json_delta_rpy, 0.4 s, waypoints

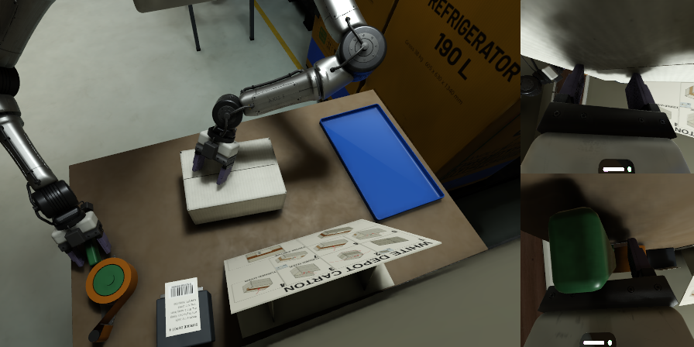R 499 -443 27, 64 11 -76, -18 98 0, 60. L 422 -90 138, 40 -47 -78, 75 66 -1, 67. Base. Camera 820 -102 808, -46 18 -87, 33 94 2

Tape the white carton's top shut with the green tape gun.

{"right": {"position": {"x": -1.2, "y": -0.2, "z": -0.6}, "rotation": {"roll": -0.1, "pitch": 0.1, "yaw": -0.1}, "grip": 0.21}, "left": {"position": {"x": -0.9, "y": 0.6, "z": -7.9}, "rotation": {"roll": 0.7, "pitch": -0.1, "yaw": 0.5}}, "base": {"forward": 0.1, "left": -0.1, "turn_left": 0.0}}
